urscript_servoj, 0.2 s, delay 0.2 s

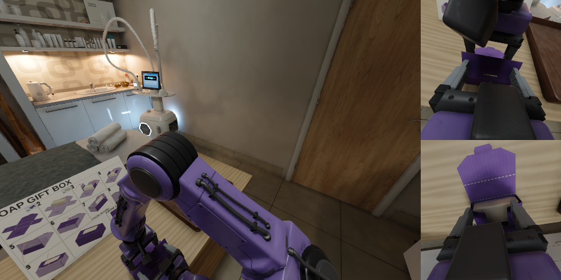R joints 132 -14 11 102 8 -33 22, 478 -126 60, 0 -2 -100, 8 -100 2, 85. L joints 76 -16 64 92 -111 -133 172, 417 -138 87, 90 8 -42, 9 -100 0, 94. Torso joints 707. Base. Camera 109 -69 709, 57 -66 -49, -76 -65 0
servoj([2.3014, -0.2357, 0.1879, 1.7769, 0.1364, -0.5837, 0.3801]) # right
rq_move(23) # right
servoj([1.3215, -0.2855, 1.1126, 1.5980, -1.9457, -2.3194, 2.9934]) # left
rq_move(1) # left
set_torso([0.707])
set_base([0.000, 0.000, 0.0000])

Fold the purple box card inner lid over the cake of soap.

servoj([2.2963, -0.2245, 0.1917, 1.7644, 0.1132, -0.5966, 0.4003]) # right
rq_move(24) # right
servoj([1.2547, -0.2668, 1.1238, 1.5707, -2.0277, -2.3116, 2.9497]) # left
set_base([0.000, 0.000, 0.0004])
